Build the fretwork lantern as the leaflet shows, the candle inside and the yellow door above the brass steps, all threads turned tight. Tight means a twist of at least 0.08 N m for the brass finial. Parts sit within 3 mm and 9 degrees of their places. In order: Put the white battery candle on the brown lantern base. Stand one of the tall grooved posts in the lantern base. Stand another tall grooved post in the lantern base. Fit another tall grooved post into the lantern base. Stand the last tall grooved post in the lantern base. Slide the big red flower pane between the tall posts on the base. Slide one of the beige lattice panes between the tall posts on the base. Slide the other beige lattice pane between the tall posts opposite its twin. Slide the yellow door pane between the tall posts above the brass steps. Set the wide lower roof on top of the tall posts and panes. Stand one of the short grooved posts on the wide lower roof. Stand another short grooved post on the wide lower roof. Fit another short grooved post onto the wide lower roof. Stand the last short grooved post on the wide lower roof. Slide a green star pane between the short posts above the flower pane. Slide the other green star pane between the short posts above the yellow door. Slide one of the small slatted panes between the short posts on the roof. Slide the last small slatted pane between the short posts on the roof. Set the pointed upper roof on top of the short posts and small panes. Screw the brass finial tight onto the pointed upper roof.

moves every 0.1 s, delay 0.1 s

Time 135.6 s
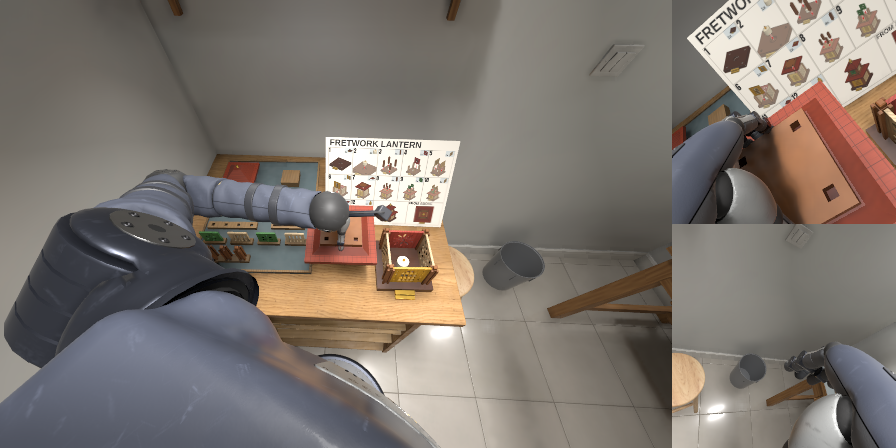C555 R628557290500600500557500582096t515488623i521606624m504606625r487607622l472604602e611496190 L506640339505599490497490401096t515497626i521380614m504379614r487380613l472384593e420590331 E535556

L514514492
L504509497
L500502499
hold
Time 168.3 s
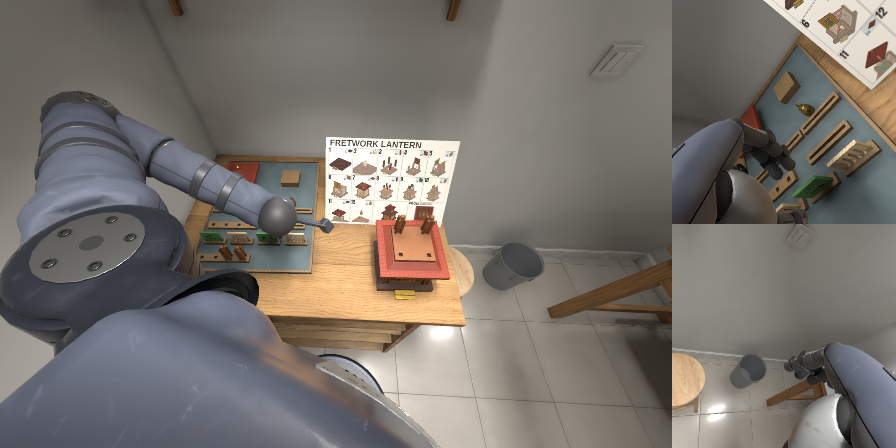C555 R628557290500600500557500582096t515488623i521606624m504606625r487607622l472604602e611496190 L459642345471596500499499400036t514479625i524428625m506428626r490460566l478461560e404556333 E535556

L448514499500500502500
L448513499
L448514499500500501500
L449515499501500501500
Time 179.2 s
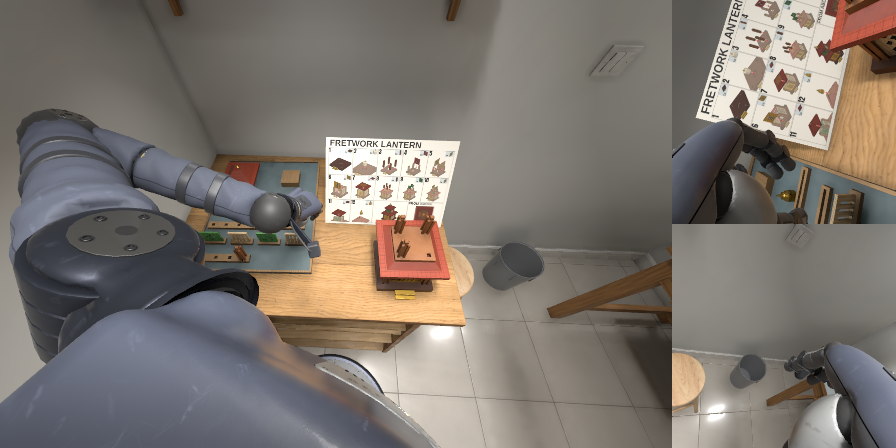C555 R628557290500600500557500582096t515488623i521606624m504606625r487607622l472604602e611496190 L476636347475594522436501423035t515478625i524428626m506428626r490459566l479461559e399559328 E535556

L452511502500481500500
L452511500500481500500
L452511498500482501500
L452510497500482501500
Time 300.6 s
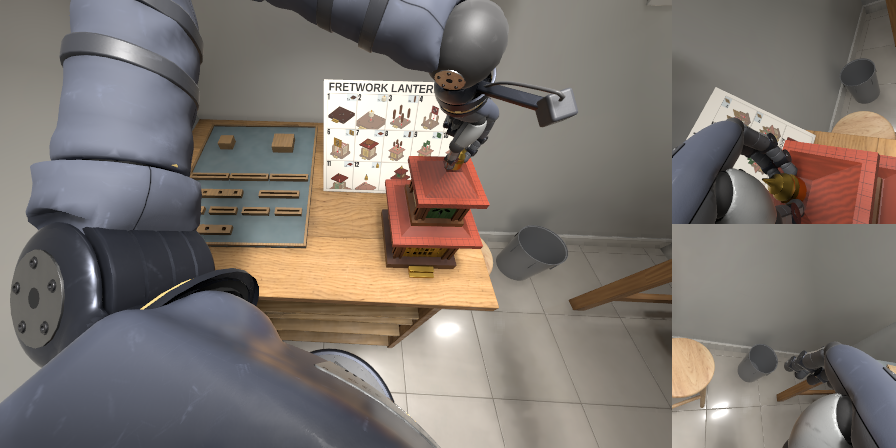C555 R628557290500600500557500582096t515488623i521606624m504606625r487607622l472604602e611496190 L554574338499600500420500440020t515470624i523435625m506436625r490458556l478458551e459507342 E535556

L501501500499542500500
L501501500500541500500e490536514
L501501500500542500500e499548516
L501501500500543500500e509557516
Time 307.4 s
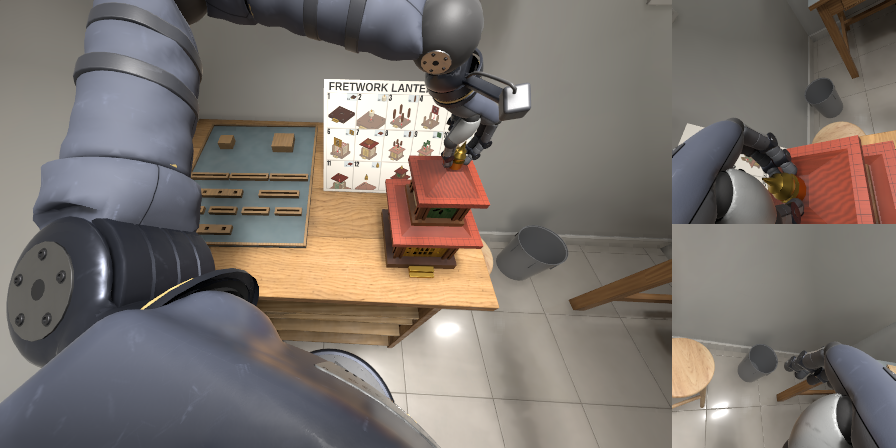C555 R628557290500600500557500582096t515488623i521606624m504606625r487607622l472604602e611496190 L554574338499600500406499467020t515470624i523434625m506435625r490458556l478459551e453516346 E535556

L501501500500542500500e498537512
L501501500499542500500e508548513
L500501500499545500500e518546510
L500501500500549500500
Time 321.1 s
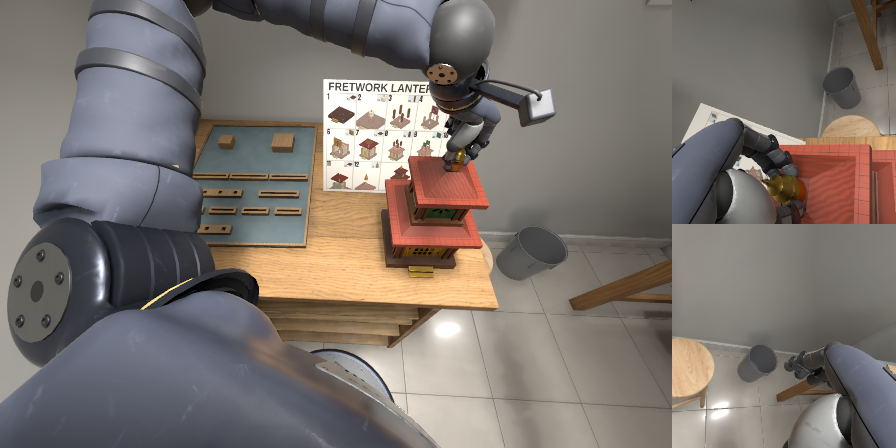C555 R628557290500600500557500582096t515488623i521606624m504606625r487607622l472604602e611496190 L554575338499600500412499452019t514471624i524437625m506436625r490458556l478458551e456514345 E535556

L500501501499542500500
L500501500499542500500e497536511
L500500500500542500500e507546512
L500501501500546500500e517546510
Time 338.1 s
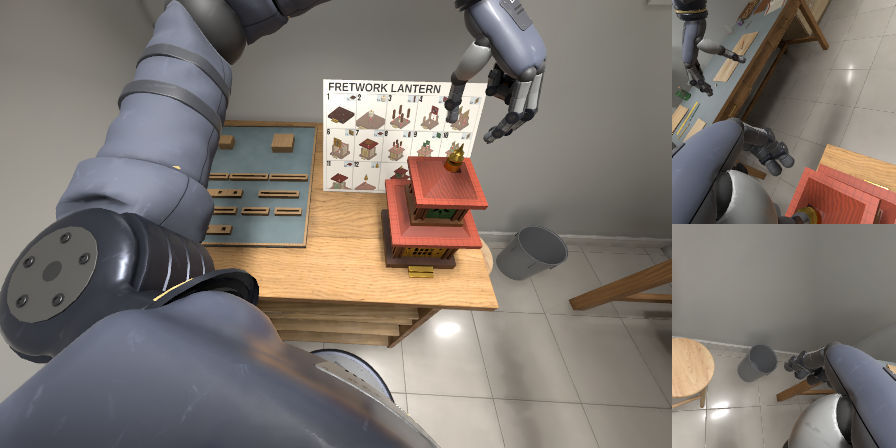C555 R628557290500600500557500582096t515488623i521606624m504606625r487607622l472604602e611496190 L548550330500600500423500564044t515483624i524424625m506424625r490460566l479461560e457529350 E535556

L496492493
hold
hold
hold
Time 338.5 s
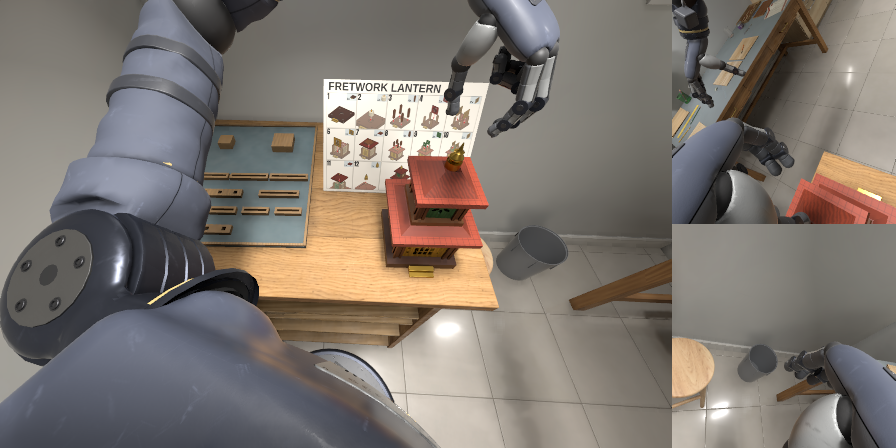C555 R628557290500600500557500582096t515488623i521606624m504606625r487607622l472604602e611496190 L545545326500600500423500564044t515483624i524424625m506424625r490460566l479461560e456526350 E535556

hold
hold
hold
hold
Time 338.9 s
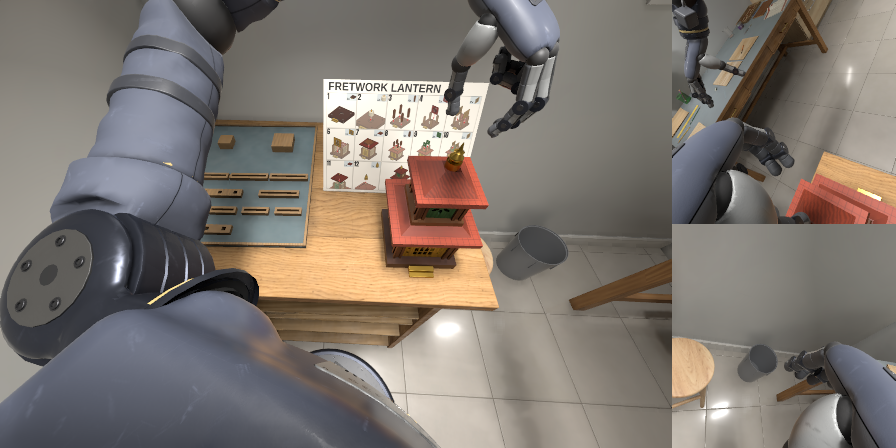C555 R628557290500600500557500582096t515488623i521606624m504606625r487607622l472604602e611496190 L545545326500600500423500564044t515483624i524424625m506424625r490460566l479461560e456526350 E535556

hold
hold
hold
hold
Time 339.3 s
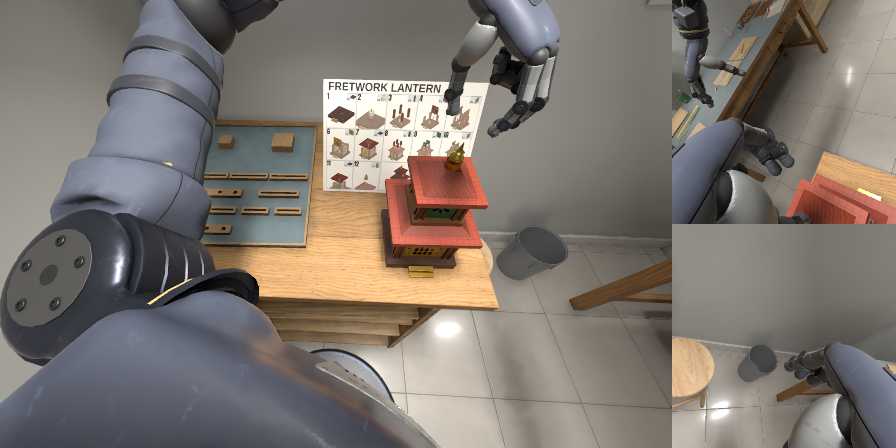C555 R628557290500600500557500582096t515488623i521606624m504606625r487607622l472604602e611496190 L545545326500600500423500564044t515483624i524424625m506424625r490460566l479461560e456526350 E535556

done
